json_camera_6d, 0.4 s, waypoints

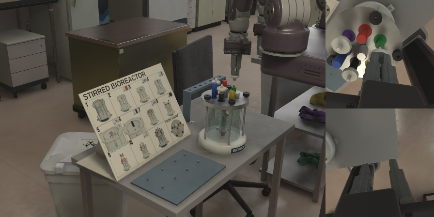R 421 -239 1733, 0 92 40, 65 -30 70, 30. L 272 -139 1546, -1 92 40, 100 4 -7, 6. Base. Camera 782, 0 -92 -40
{"right": {"position": [0.421, -0.239, 1.733], "rotation": [-0.760, -0.260, 0.596, 0.650, -0.298, 0.699], "gripper": 0.030}, "left": {"position": [0.272, -0.139, 1.546], "rotation": [0.083, -0.397, 0.914, 0.996, 0.041, -0.073], "gripper": 0.006}, "base": [0.000, 0.000, 0.000]}

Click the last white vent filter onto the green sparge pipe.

{"right": {"position": [0.421, -0.239, 1.733], "rotation": [-0.760, -0.260, 0.596, 0.650, -0.300, 0.698], "gripper": 0.030}, "left": {"position": [0.272, -0.120, 1.553], "rotation": [0.084, -0.398, 0.914, 0.996, 0.039, -0.075], "gripper": 0.000}, "base": [0.000, 0.001, 0.000]}
